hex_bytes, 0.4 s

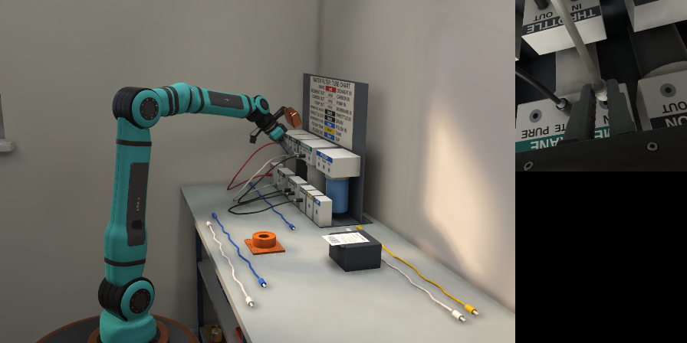R 128 423 2077, 60 78 15, -25 0 97, 13. Camera 623, 0 24 97, 100 0 0

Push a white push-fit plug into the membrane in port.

7997F0846800800800FF2
